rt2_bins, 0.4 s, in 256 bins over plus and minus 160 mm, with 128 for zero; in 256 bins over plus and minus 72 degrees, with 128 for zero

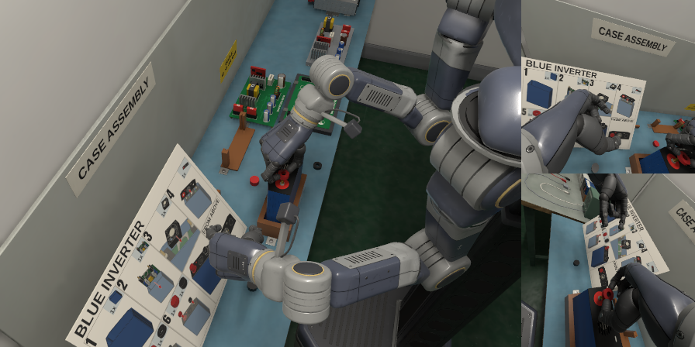R 361 50 203, 0 -1 -100, 61 79 -1, 10, tips 17 30 106, 18 64 107, 6 45 63, -10 42 56, -22 42 51. L 406 234 251, 20 -74 -65, -96 -27 0, 32, tips 15 -14 124, 15 -79 126, 6 -44 74, -10 -40 66, -22 -39 60. Base. Camera 253 622 950, 16 -59 -79, -96 -29 2

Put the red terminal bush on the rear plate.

0 128 128 126 128 128 128 255 128 128 128 128 128 128 128 128 128 128 128 128 128 128 128 128 128 128 128 128 128 169 128 128 128 128 128 128 128 128 128 128 128 128 128 128 128 128 128 128
